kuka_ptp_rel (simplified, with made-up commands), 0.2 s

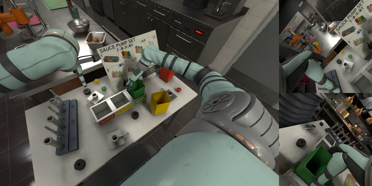R joints 31 58 -28 89 124 -92 -44, 442 -297 137, 2 -2 -100, 1 100 -2, 81, tips 12 -13 102, 17 87 105, 3 84 105. L joints 88 24 -65 97 90 -117 124, 479 -51 319, 0 0 -100, -100 0 0, 81, tips 13 10 103, 18 -89 104, 3 -90 105. Torso joints 334. Base. Head -36 51. Camera 77 -46 656, 47 -37 -80, -59 -81 3

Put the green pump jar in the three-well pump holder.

R: PTP_REL {A1 0.05, A2 0.20, A3 0.47, A4 0.50, A5 0.30, A6 -0.59, A7 0.75}
R: SET_thumb({thumb_x 0.0, thumb_y -1.8, thumb_z -1.1})
R: SET_index({index_x 0.1, index_y 2.0, index_z -0.4})
R: SET_middle({middle_x 0.0, middle_y 2.3, middle_z -0.1})
L: PTP_REL {A1 0.00, A2 0.05, A3 -0.01, A4 0.10, A5 0.03, A6 -0.03, A7 0.07}
